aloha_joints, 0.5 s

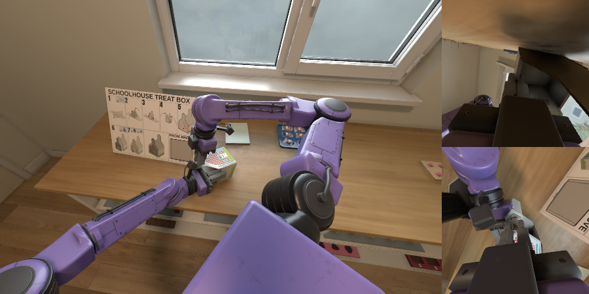R joints 116 90 68 132 -51 -97 1, 384 -286 145, 8 22 -97, 94 -34 0, 12. L joints 81 -13 63 73 33 -28 63, 315 -331 67, -32 -91 -25, 94 -34 0, 6. Torso joints 669. Base. Head -51 49. Camera 99 -60 622, 42 -51 -75, -77 -63 0
[1.419, -0.225, 1.096, 1.266, 0.568, -0.481, 1.094, 0.06, 2.030, 1.567, 1.188, 2.306, -0.890, -1.695, 0.026, 0.13, 0.669, 0.000, 0.000, 0.000, -0.886, 0.852]

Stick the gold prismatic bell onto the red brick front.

[1.426, -0.230, 1.089, 1.263, 0.568, -0.481, 1.103, 0.00, 2.016, 1.561, 1.169, 2.307, -0.925, -1.661, 0.013, 0.32, 0.669, 0.000, 0.000, 0.000, -0.885, 0.852]
